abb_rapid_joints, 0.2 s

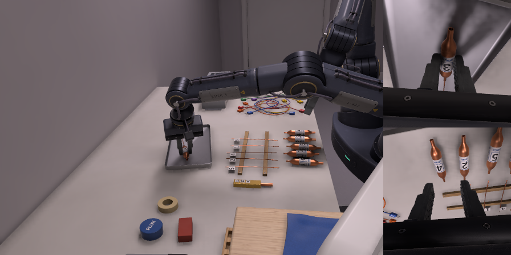R joints -77 21 -20 121 -29 53 89, 293 8 103, 33 -9 -94, 25 97 0, 36. L joints -2 67 13 36 -13 75 -71, 686 88 23, 5 -34 -94, 99 16 0, 18. Torso joints 311. Camera 576 1041 517, 8 -91 -40, -99 -5 -9
T_ROB_R: MoveAbsJ [-76.7,21.3,-19.8,121.1,-29.1,52.9,89.2], vmax, fine, tool0;
T_ROB_R: g_MoveTo 35.8;
T_ROB_L: MoveAbsJ [-2.3,67.3,12.9,35.8,-13.2,74.6,-71.1], vmax, fine, tool0;
T_ROB_L: g_MoveTo 17.6;
Set_torso [310.7];

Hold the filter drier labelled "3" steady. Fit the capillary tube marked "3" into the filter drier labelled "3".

T_ROB_R: MoveAbsJ [-76.6,21.4,-19.8,121.0,-29.0,52.9,89.2], vmax, fine, tool0;
T_ROB_L: MoveAbsJ [-2.3,67.2,12.9,36.0,-13.2,74.5,-71.1], vmax, fine, tool0;
T_ROB_L: g_MoveTo 32.6;
